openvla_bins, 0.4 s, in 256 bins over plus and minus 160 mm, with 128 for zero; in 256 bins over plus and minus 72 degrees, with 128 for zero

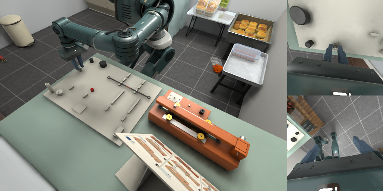R -431 -561 800, -2 62 79, -55 -66 50, 110. L -331 -151 772, -2 61 79, -60 62 -50, 18. Base. Camera 561, 2 -62 -79

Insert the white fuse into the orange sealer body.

128 128 128 128 128 128 255 128 128 128 128 128 128 14 128 128 128
